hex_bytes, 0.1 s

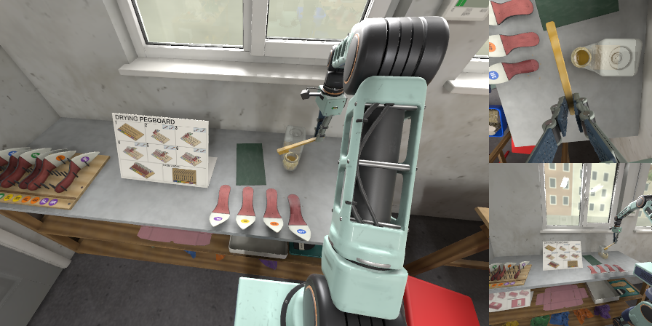R 288 511 591, 4 100 -1, -4 1 100, 13. Base. Head 6 49. Camera 763, 0 75 66, 100 0 0

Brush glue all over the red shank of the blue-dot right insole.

80F8417BC7F67C17F3EF0800800800800800
